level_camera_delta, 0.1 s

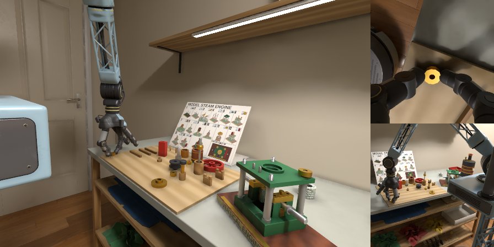R -326 263 811, 0 100 -1, 46 1 89, 19, tips 0 -23 176, 30 122 159, 0 20 178, -30 123 159. Camera 1096, 1 15 99, 100 -5 0

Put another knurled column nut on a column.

R499489499500500500484t500509497i500492506m500485494r500492506
